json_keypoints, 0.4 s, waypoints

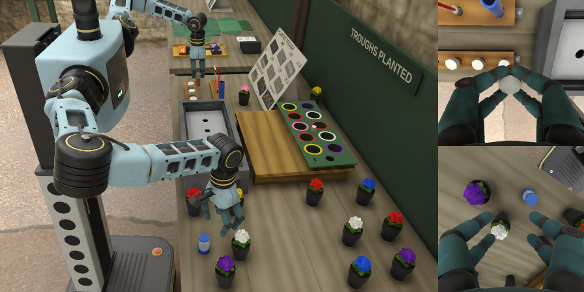R 422 -326 152, 0 0 -100, -62 79 0, 48, tips 19 -33 131, 19 32 131, -19 32 131, -19 -32 131. L 312 468 187, 0 1 -100, 15 -99 -1, 4, tips 19 8 130, 19 -12 131, -19 -12 131, -19 10 130. Base. Camera 412 -983 862, 0 81 -59, 100 2 2
{"right": {"points": [422.4, -326.4, 272.4, 443.2, -352.8, 152.2, 400.9, -299.1, 152.5], "thumb": [18.6, -32.5, 131.3], "index": [18.6, 32.1, 130.9], "middle": [-18.6, 32.1, 130.9], "ring": [-18.6, -32.1, 130.9]}, "left": {"points": [312.3, 466.2, 307.0, 314.1, 456.0, 186.9, 310.6, 479.7, 187.2], "thumb": [19.2, 8.4, 130.4], "index": [18.6, -11.7, 130.7], "middle": [-18.6, -12.2, 130.5], "ring": [-18.6, 10.3, 130.2]}, "base": [0.0, 0.0, 0.000]}

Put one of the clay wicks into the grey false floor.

{"right": {"points": [422.3, -326.5, 272.5, 443.2, -352.8, 152.2, 400.7, -298.8, 152.7], "thumb": [18.6, -32.8, 131.3], "index": [18.6, 32.6, 131.6], "middle": [-18.6, 32.6, 131.6], "ring": [-18.6, -32.6, 131.6]}, "left": {"points": [344.7, 347.9, 287.0, 345.9, 338.5, 167.0, 343.0, 358.3, 167.1], "thumb": [18.8, 0.8, 126.9], "index": [18.6, 0.2, 125.7], "middle": [-18.6, -0.4, 125.5], "ring": [-18.6, -0.1, 125.5]}, "base": [0.4, -0.1, 0.000]}
